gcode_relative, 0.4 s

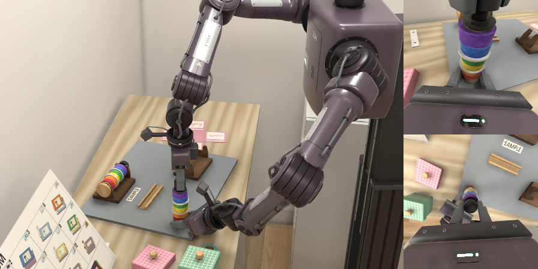R 480 87 154, 0 0 -100, 0 -100 0, 32. L 479 89 26, 64 -58 -51, -67 -74 0, 42. Base. Camera 518 1576 1171, -5 -86 -50, -100 6 1

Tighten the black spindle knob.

T1 G91 G1 X-0.6 Y0.8 Z-0.2 A0.2 B0.3 C-11.2 S28.6
T2 G91 G1 X0.0 Y0.0 Z0.0 A0.0 B0.0 C0.0 S32.6
